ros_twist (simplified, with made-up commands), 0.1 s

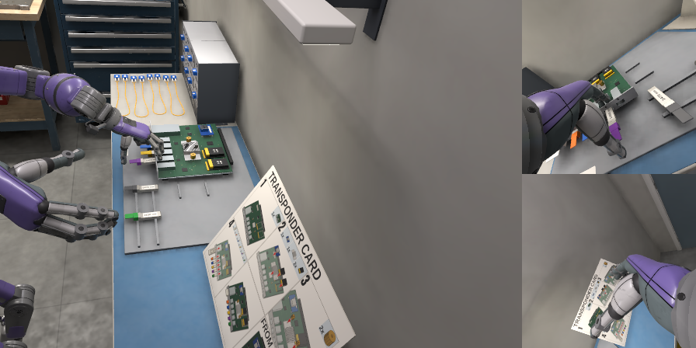R 421 -356 414, 86 43 -27, 35 -89 -30, 96, tips 15 -12 123, 21 106 124, 4 106 125, -13 107 122. L 498 200 50, 11 0 -99, -99 -1 -11, 89, tips 15 6 125, 24 -98 125, 7 -99 125, -10 -40 67. Base. Camera 487 -845 815, 28 74 -61, 96 -27 11

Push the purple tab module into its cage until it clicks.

right_twist: {linear: {x: 0.000, y: 0.000, z: 0.000}, angular: {x: 0.00, y: 0.00, z: 0.00}}
right_gripper: {position: 0.096}
right_thumb: {thumb_x: 0.000, thumb_y: 0.000, thumb_z: 0.000}
right_index: {index_x: 0.000, index_y: 0.000, index_z: 0.000}
right_middle: {middle_x: 0.000, middle_y: 0.000, middle_z: 0.000}
right_ring: {ring_x: 0.000, ring_y: 0.000, ring_z: 0.000}
left_twist: {linear: {x: 0.000, y: 0.000, z: 0.000}, angular: {x: 0.03, y: -0.08, z: 0.00}}
left_gripper: {position: 0.069}
left_thumb: {thumb_x: 0.001, thumb_y: -0.047, thumb_z: 0.000}
left_index: {index_x: -0.001, index_y: 0.035, index_z: 0.001}
left_middle: {middle_x: 0.000, middle_y: 0.045, middle_z: 0.000}
left_ring: {ring_x: 0.000, ring_y: 0.000, ring_z: 0.000}
cmd_vel: {linear: {x: 0.000, y: 0.000}, angular: {z: 0.00}}
